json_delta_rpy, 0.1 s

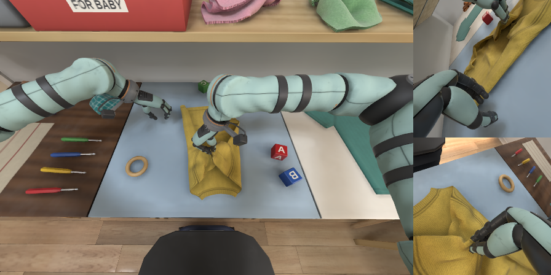R 429 -9 63, 0 -31 -95, -8 95 -31, 0, tips 13 31 106, 20 41 105, 5 41 107. L 558 166 72, 11 0 -99, -18 98 -2, 24, tips 13 -21 105, 17 -58 106, 4 -58 106. Base. Head 0 40. Camera 231 1 448, 54 0 -84, 0 -100 0

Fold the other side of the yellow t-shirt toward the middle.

{"right": {"position": {"x": 0.4, "y": 3.2, "z": -4.6}, "rotation": {"roll": -0.3, "pitch": 0.3, "yaw": 0.3}}}
